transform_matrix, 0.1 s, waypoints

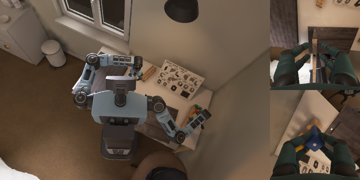R 81 -643 986, 0 0 -100, -22 97 0, 16, tips 20 -16 129, 19 16 131, -19 18 130, -19 -19 130. L 372 -108 1191, 0 -1 -100, -31 -95 1, 27, tips 19 21 131, 19 -22 131, -19 -22 131, -19 22 131. Base. Camera -301 -19 2448, 40 -6 -91, 3 -100 8
right matrix: -0.975 -0.223 0.003 0.081 -0.223 0.975 -0.003 -0.643 -0.003 -0.004 -1.000 0.986; gripper: 0.016; thumb: 0.020 -0.016 0.129; index: 0.019 0.016 0.131; middle: -0.019 0.018 0.130; ring: -0.019 -0.019 0.130
left matrix: 0.950 -0.312 0.002 0.372 -0.312 -0.950 -0.006 -0.108 0.004 0.005 -1.000 1.191; gripper: 0.027; thumb: 0.019 0.021 0.131; index: 0.019 -0.022 0.131; middle: -0.019 -0.022 0.131; ring: -0.019 0.022 0.131
base: 0.000 0.000 0.000

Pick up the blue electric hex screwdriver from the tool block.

right matrix: -0.972 -0.236 -0.001 0.081 -0.236 0.972 0.004 -0.644 0.000 0.004 -1.000 1.044; gripper: 0.001; thumb: 0.018 0.018 0.106; index: 0.019 -0.033 0.084; middle: -0.019 -0.032 0.085; ring: -0.019 0.032 0.086
left matrix: 0.948 -0.319 -0.004 0.371 -0.319 -0.948 0.000 -0.108 -0.004 0.001 -1.000 1.191; gripper: 0.028; ring: -0.019 0.023 0.131
